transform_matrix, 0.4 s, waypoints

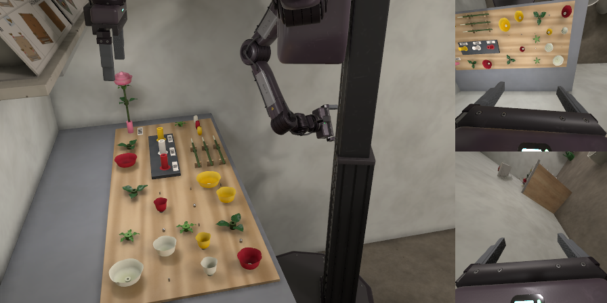R -102 -290 884, -82 -55 -18, -21 57 -79, 110. L 441 471 1328, 10 -6 -99, -22 97 -8, 110. Base. Camera 71 1252 1552, 16 -87 -46, -99 -16 -4
right matrix: -0.532 -0.212 -0.820 -0.102 0.611 0.574 -0.545 -0.290 0.586 -0.791 -0.175 0.884; gripper: 0.110
left matrix: -0.971 -0.215 0.105 0.441 -0.222 0.973 -0.057 0.471 -0.089 -0.079 -0.993 1.328; gripper: 0.110
base: 0.000 0.000 0.000

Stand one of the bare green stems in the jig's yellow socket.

right matrix: -0.532 -0.206 -0.821 -0.102 0.613 0.576 -0.541 -0.290 0.584 -0.791 -0.180 0.884
left matrix: -0.934 -0.317 0.163 0.411 -0.341 0.928 -0.151 0.507 -0.103 -0.197 -0.975 1.275
